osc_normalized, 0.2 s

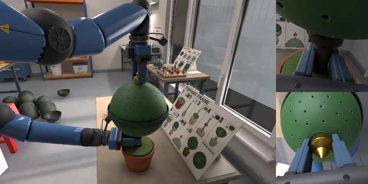R 635 146 412, 0 0 -100, 0 -100 0, 39. L 635 146 136, 92 -39 -4, -39 -92 0, 29. Base. Camera 405 -367 595, 37 84 -39, 92 -40 1

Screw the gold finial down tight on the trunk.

[0.000, 0.000, 0.000, 0.000, 0.000, 0.004, 0.39, 0.000, 0.000, 0.000, 0.000, 0.000, 0.000, 1.00, 0.000, 0.000, 0.000]
